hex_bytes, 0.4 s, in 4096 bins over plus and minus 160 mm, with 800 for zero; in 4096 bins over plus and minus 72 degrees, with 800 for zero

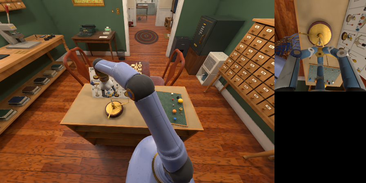R -208 527 451, 0 100 -1, 47 1 88, 18, tips 0 -17 146, 13 7 145, -16 9 146. Base. Camera 740, 0 74 68, 100 0 0

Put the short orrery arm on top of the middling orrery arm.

8147F483D800800800FA98008008007FD80580C800800800800800800
